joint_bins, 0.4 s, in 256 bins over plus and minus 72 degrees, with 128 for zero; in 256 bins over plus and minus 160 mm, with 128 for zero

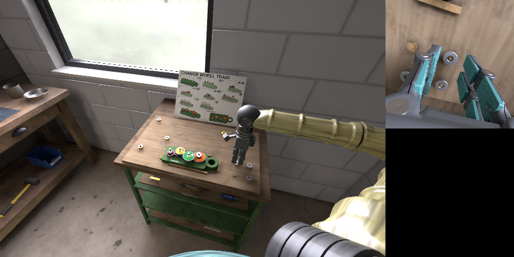R joints 134 95 39 130 83 87 -8, 477 -482 67, 0 0 -100, 70 -71 1, 38. Torso joints 676. Base. Head -29 40. Camera 124 -43 675, 67 -38 -64, -49 -87 0

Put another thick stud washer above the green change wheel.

125 127 125 127 125 123 128 86 128 128 128 128 128 128
